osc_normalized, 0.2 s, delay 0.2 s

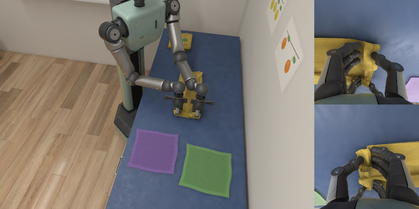R 515 -53 799, 2 3 -100, -66 75 1, 17, tips 0 -16 142, 23 19 145, 0 19 145, -23 19 145. L 611 31 800, -1 -1 -100, 65 -76 1, 24, tips 0 19 142, 23 -22 145, 0 -22 145, -23 -23 145. Base. Camera 1202 -804 2071, -49 41 -77, 63 77 0

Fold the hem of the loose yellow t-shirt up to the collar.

[-0.008, 0.010, 0.005, 0.000, 0.000, 0.000, 0.91, 0.000, 0.012, 0.005, 0.000, -0.008, 0.006, 0.000, -0.008, 0.000, 0.000, -0.007, 0.000, -0.008, 0.002, -0.003, 0.000, 0.000, 0.000, 0.84, 0.000, -0.008, 0.002, 0.000, 0.013, -0.003, 0.000, 0.014, 0.002, 0.000, 0.019, 0.001, 0.000, 0.000, 0.000]
